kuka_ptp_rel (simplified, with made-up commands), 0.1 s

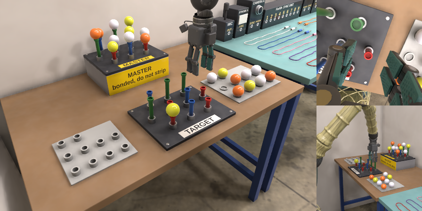R joints 149 27 20 116 -45 -49 55, 653 -228 134, 0 1 -100, -29 -96 -1, 54. Torso joints 509. Camera 257 476 514, 54 -63 -56, -78 -63 -4

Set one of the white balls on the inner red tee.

PTP_REL {A1 -0.30, A2 1.55, A3 -1.46, A4 -0.45, A5 -1.22, A6 0.11, A7 -1.35}
SET_torso({t1 1.5})
